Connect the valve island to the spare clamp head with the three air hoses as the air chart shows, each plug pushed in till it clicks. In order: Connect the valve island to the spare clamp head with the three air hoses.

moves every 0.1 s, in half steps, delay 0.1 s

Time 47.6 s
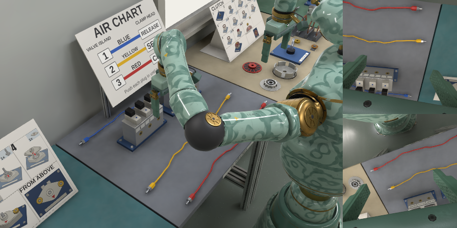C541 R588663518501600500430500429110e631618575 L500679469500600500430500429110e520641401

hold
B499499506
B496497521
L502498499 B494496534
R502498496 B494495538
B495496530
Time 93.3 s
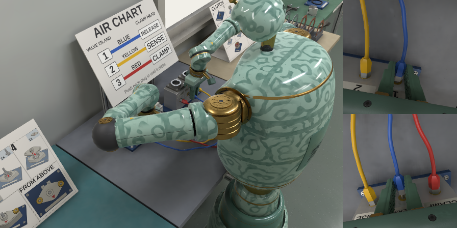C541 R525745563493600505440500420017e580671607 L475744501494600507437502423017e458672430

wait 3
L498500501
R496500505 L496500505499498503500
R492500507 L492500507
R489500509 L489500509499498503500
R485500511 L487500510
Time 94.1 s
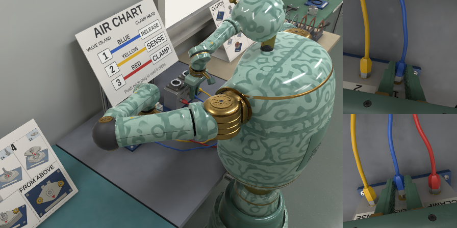C541 R525745563494600505440500420017e580671607 L475744501494600506437501422017e458672431

R482500513 L484500512
R484500512 L482500513
R482500513 L479500515
R481500516 L478502518
R481500516
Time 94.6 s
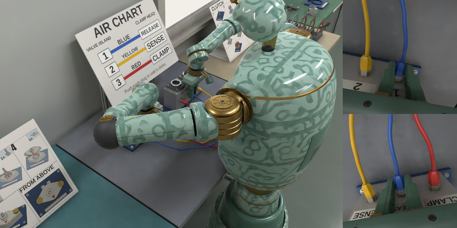C541 R523745564495600504440500420017e579671606 L474744502494600505438500422017e458672432

hold
R491500508 L487500510
R495500503 L490500506
R498500501 L495500503
R503500498 L498500501
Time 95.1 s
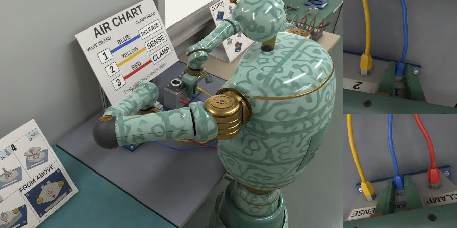C541 R523745564494600504440500420017e579671606 L474744502494600505438500421017e458672432

R505500497 L500500500
hold
hold
R502500499499500498523 L498500501500500500523
R500500500 L497500502
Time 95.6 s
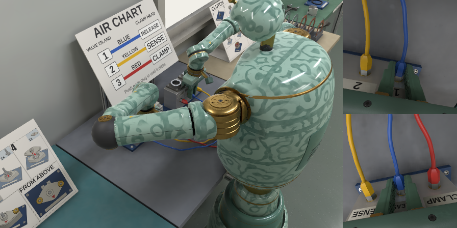C541 R523745564493600505440500420017e580671607 L474744502493600506438500422017e458672431

R498500501
hold
hold
hold
hold
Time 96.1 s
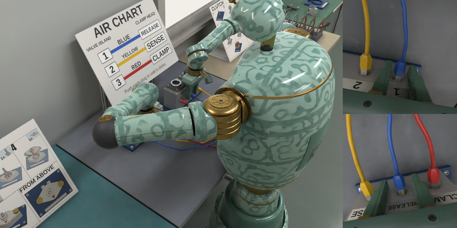C541 R522746564494600505440500420040e579671606 L474744502493600506438500422040e458672431

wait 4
L502500499
hold
hold
hold
R510478494 L510476494
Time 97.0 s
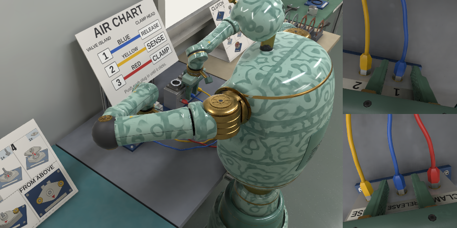C541 R522746564494600505440500420040e579671606 L474745502493600506438500422040e458672431

R519452489 L517452485
R531430489 L517430474
R541418495 L515418463
R547416509 L505416453
R549422520 L495422447
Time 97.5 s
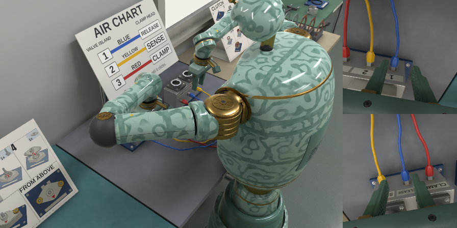C541 R530729563493600505440500420040e584663609 L478728495493600506438500422040e458664425

R542440520 L493438456
R530458515 L492458467
R514478508 L495480484
R504494502 L498494497
hold
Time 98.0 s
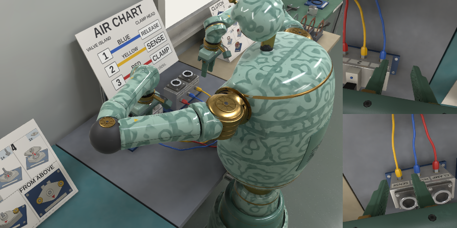C541 R538717567493600504440500420040e596655611 L476716487493600506438500422040e462657413

hold
hold
hold
hold
hold
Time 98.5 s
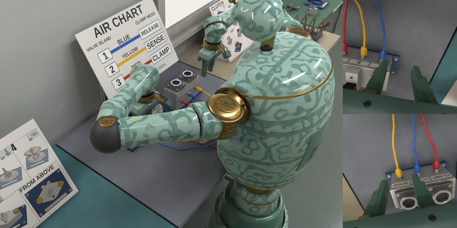C541 R538717567494600504440500420040e596655611 L476716487493600506438500422040e462656413

hold
hold
hold
hold
hold
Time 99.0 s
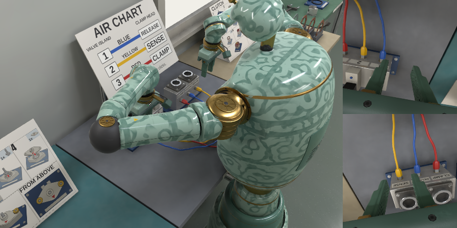C541 R538717567494600504440500420040e596655611 L476716487493600506438500422040e462656413

done
